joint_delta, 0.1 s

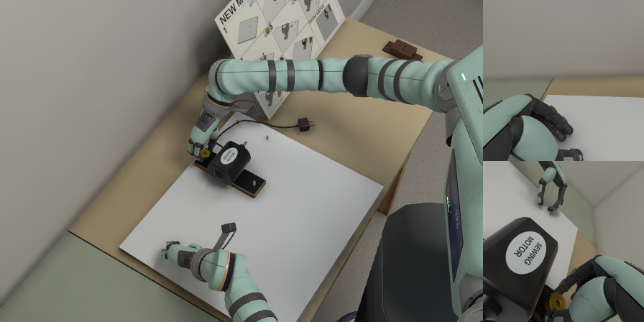R joints 39 44 -18 72 96 -78 -22, 573 -305 48, 0 0 -100, 64 77 0, 10, tips 12 23 105, 16 54 106, 5 37 64. L joints 58 20 -63 71 32 -42 105, 586 -68 33, 6 -62 -78, -100 -8 -2, 20, tips 12 -23 104, 17 -55 105, 3 -56 105. Torso joints 223. Base. Camera 393 618 1336, 6 -58 -82, -99 -10 0

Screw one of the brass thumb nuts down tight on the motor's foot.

R504498500492501499497490t501500499i496501500m500500499 L501492492475507514491510t500500500i500500500m496481505 T499 B500500500
